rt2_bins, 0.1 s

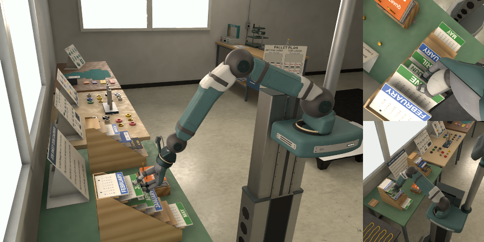R -94 -649 1071, -12 -92 -38, -3 39 -92, 0, tips 15 38 123, 21 54 124, 5 53 124. Base. Camera 884 -831 1750, -87 32 -38, 33 94 2

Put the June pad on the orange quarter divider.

0 128 134 128 118 130 128 255 128 128 128 128 128 128 128 128 128 128 128 128
